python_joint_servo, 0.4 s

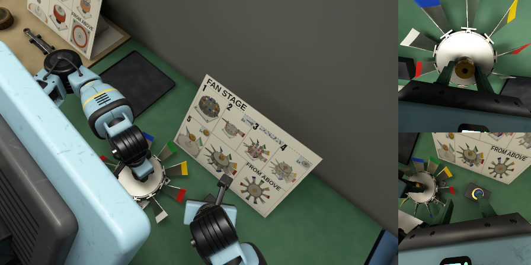R joints 97 38 -53 127 -101 97 36, 432 -107 1091, 32 32 -89, 71 -70 0, 56. L joints 104 35 -83 128 -93 96 -84, 354 111 969, 0 -1 -100, -5 100 -1, 48. Torso joints 446. Base. Camera 262 -185 1828, 34 30 -89, 78 -62 9
right.servo_j([1.686, 0.672, -0.930, 2.224, -1.755, 1.700, 0.631])
right.gripper.move(0.056)
left.servo_j([1.813, 0.613, -1.442, 2.238, -1.629, 1.669, -1.472])
left.gripper.move(0.048)
torso.move(0.446)
base.move(0.000, 0.000, 0.000)

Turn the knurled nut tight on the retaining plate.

left.servo_j([1.787, 0.606, -1.415, 2.240, -1.643, 1.699, -0.611])
